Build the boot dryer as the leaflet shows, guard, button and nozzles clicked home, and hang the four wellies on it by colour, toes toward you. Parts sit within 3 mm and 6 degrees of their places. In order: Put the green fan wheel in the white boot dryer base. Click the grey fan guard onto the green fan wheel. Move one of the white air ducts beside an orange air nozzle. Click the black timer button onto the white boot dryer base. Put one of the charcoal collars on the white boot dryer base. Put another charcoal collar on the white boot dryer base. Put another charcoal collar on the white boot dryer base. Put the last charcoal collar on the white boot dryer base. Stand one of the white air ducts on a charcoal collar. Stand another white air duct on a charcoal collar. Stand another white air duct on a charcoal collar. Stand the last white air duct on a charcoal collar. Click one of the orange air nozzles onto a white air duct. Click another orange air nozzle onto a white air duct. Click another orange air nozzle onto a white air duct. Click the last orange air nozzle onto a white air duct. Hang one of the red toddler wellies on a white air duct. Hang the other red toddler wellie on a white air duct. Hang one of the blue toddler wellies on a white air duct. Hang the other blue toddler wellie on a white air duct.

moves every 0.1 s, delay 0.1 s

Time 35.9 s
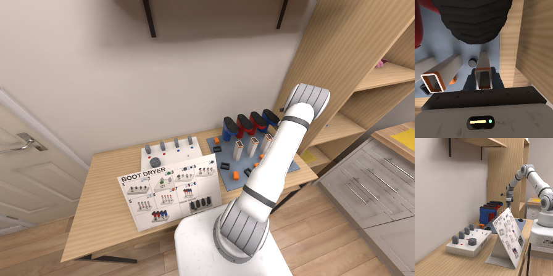C547 R618667409500600500595500530029e573560344 E483547

R500477498
R497471491
R494470482
R489476469
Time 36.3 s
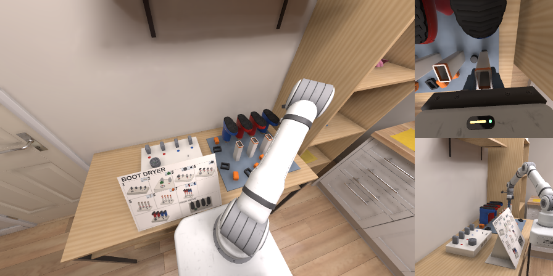C547 R617658407500600501595500530029e571555341 E483547

R485485458
R483493451
R482497450
R482499451
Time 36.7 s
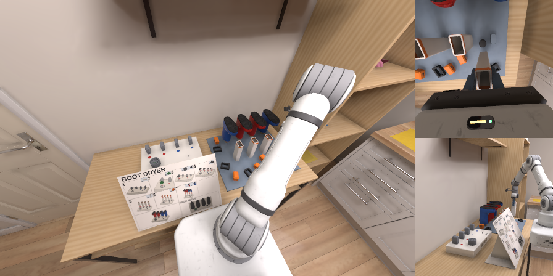C547 R611653389500600501595499530029e566541329 E483547

R483500454
R488503464
R492506476
R496505488
